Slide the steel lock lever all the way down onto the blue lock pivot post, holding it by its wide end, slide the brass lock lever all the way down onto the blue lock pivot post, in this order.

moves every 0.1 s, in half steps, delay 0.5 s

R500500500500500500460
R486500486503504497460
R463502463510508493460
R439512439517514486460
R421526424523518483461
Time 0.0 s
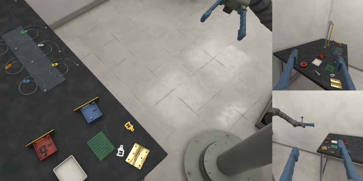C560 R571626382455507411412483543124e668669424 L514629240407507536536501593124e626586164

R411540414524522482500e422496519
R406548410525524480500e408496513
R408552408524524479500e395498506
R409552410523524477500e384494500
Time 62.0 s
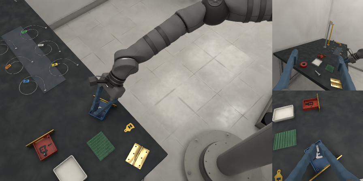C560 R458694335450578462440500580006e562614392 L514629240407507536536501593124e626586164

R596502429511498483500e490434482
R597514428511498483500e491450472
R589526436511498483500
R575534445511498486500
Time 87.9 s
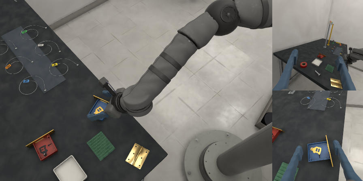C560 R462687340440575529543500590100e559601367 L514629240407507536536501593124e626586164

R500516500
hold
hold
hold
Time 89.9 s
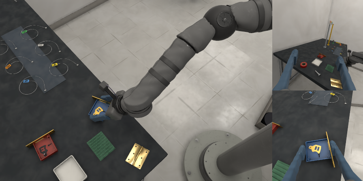C560 R461694339438575523535500594078e560607370 L514629240407507536536501593124e626586164

R487500496500460500500
R487500496500458500500
R489500494500458500500
R489500494500460500500
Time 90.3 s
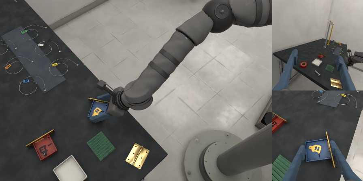C560 R459694338435575511517500599078e559606376 L514629240407507536536501593124e626586164

R489500494500460500500
R487500496500460500500
R487500496500460500500
R487500496500462500500
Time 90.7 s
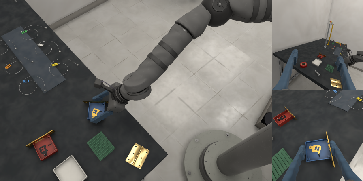C560 R457694337435576496494500600078e560607383 L514629240407507536536501593124e626586164

R489500497499464501500
R490500496499468501500
R492500497499470501500
R492500497500474500500
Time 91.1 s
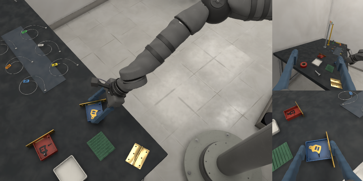C560 R455694336437576483474500597078e561608386 L514629240407507536536501593124e626586164

R493500496501476501500
hold
hold
hold
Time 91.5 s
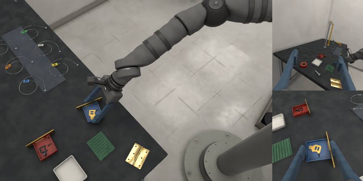C560 R454694336442576471456500590078e562613388 L514629240407507536536501593124e626586164

R499500501500498500500
hold
hold
hold
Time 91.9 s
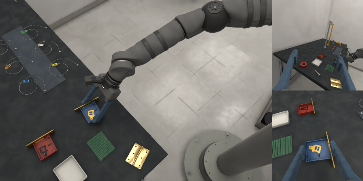C560 R453694335446576464445500584078e562617386 L514629240407507536536501593124e626586164

hold
R500500500500500500512
hold
hold
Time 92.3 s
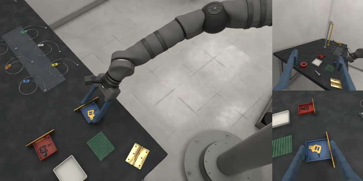C560 R453694335446576464444500583078e562617385 L514629240407507536536501593124e626586164

hold
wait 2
R500494500
R500486500
R500474500
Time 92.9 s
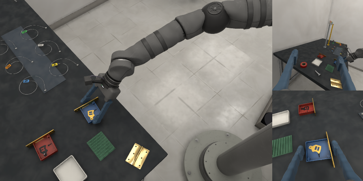C560 R453694335446576464444500583090e562617385 L514629240407507536536501593124e626586164

R500464500
R510450499501504499500
R531440497504512493500
R555438498507522487484
R582446500510530482500
R598460501511536477500
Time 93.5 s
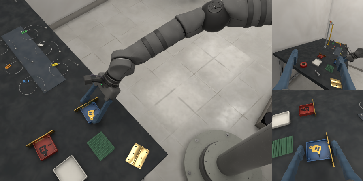C560 R453691335446576464444500583090e562615387 L514629240407507536536501593124e626586164

R603470504511538475500
R596480503510536476500
R582486503508532477500e501434490
R561492501506524483500e501454487
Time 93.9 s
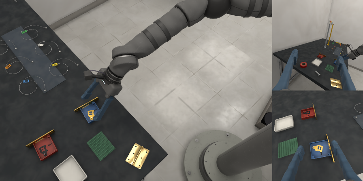C560 R456683335446578468449500586090e561605393 L514629240407507536536501593124e626586164

R537496500
hold
hold
hold
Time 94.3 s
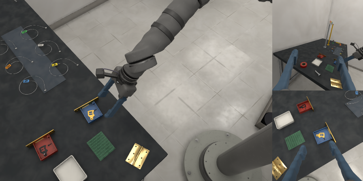C560 R474677335452586485470500595074e562585396 L514629240407507536536501593124e626586164

hold
hold
hold
hold
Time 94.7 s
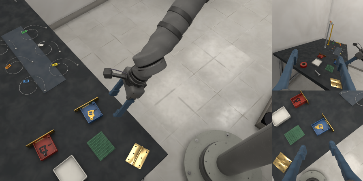C560 R480676335455589490477500597074e562582395 L514629240407507536536501593124e626586164

hold
hold
hold
hold
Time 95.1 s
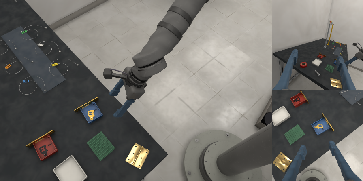C560 R480676335456589490477500597074e562582395 L514629240407507536536501593124e626586164

hold
hold
hold
hold
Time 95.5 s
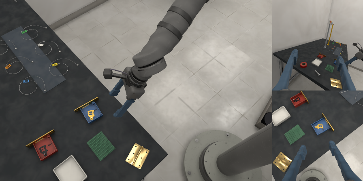C560 R480676335456589490477500597074e562582395 L514629240407507536536501593124e626586164

done
